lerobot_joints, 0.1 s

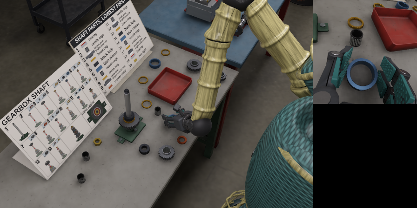R joints 133 -4 42 135 63 71 159, 576 2 32, 72 -25 -64, -33 -94 0, 57. Torso joints 501. Base. Camera 48 746 1223, 41 -49 -77, -77 -64 0
{"j1.pos": 133.3, "j2.pos": -3.6, "j3.pos": 42.2, "j4.pos": 135.3, "j5.pos": 62.6, "j6.pos": 70.5, "j7.pos": 158.7, "grip.pos": 51, "t1.pos": 500.7, "forward.pos": 0.0, "left.pos": 0.0, "turn_left.pos": 0.0}

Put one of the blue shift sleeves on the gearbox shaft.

{"j1.pos": 134.2, "j2.pos": -3.1, "j3.pos": 42.7, "j4.pos": 135.5, "j5.pos": 63.3, "j6.pos": 70.3, "j7.pos": 157.8, "grip.pos": 38, "t1.pos": 500.9, "forward.pos": 0.0, "left.pos": 0.0, "turn_left.pos": 0.0}
